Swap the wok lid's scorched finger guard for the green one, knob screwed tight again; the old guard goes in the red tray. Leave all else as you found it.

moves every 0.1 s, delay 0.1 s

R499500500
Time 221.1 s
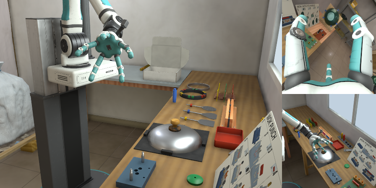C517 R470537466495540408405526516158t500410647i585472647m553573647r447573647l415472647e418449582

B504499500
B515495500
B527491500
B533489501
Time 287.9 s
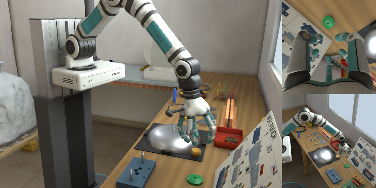C517 R552606461517597486557502582065t500459647i539487646m524532646r476533647l461487647e479481525

R495518479509505511500
R496513484507504508500
R497510488505503506500
R498505494503501503500
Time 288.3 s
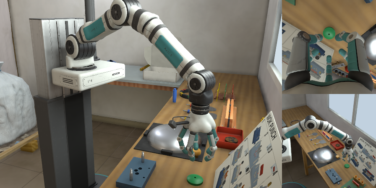C517 R550613452502600498563500578065t500459647i539487646m524532646r476533647l461487647e485498515

hold
hold
hold
hold
hold
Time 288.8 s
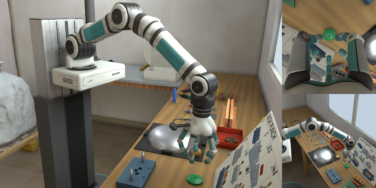C517 R550615451500600500563500578065t500459647i539487646m524532646r476533647l461487647e485502513

hold
R500499500
hold
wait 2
R498507501t500498500i502499500m502502500r499502500l498500500
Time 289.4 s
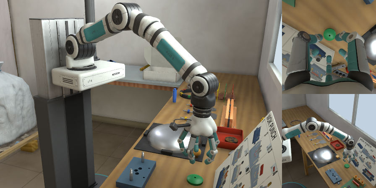C517 R550615451500600500563500578065t500459647i539487646m524532646r476533647l461487647e486502513

R498516501
R498525501
R498529501i501500500
R499530501m500501500
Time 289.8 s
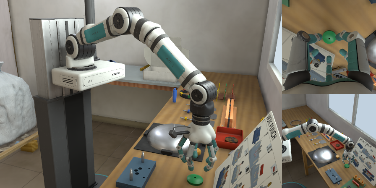C517 R550623452500600500563500578070t500457647i540487646m525534646r475535647l459487647e487505512

R499527500
R499523501
R499518500
R499513500
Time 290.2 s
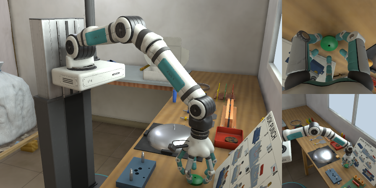C517 R550635452500600500563500578070t500457647i541487646m525535646r475535647l459487647e489513510

R499509500
R499504501
hold
Rr499500500
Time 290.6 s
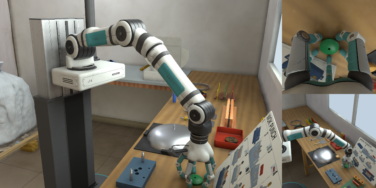C517 R550638452500600500563500578070t500457647i541487646m525535646r475535647l459487647e489517509

hold
Rt500502500i499501500m499499500r501498500l502501500
Rt500506500i495502500m497496500r503496500l505502500
Ri492503500m495493500
Rt500506500i496501500m497496500r503496500l505502500
Rt500506500i496501500m497496500r503496500l505501500
Ri496501500m498497500r503496500l505501500
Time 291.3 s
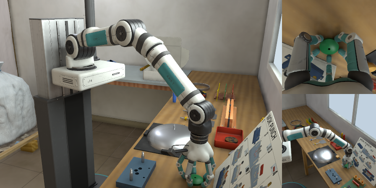C517 R550638452500600500563500578059t500463647i535489646m522530646r478531647l464488647e489517509

Rt500506498i493502498m496495498r504495498l507502498
Rt500515493i480506491m487483491r512483491l520507491
Rt500523489i470510484m481474484r518475484l529510484
Rt500519492i475508488m484478488r515479488l525508488
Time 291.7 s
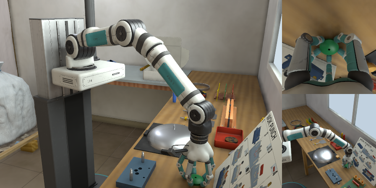C517 R550638452500600500563500578053t500466646i533490646m520528646r480528646l468490646e489517509

R499499500t500517492i476507489m485479488r514480489l523507489
R499497500t500517493i477506489m486480489r514481490l522507490
R499494500t500516493i477506490m487480490r514482490l521507490
R499489500
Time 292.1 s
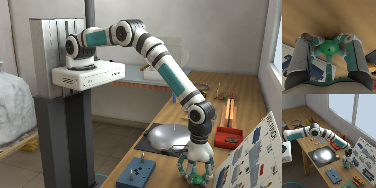C517 R550638452500600500563500578051t500467646i532490646m519528646r480527645l469490645e489517509

R499486500i478506490
R499484500r513482491
R499484500
R499489501
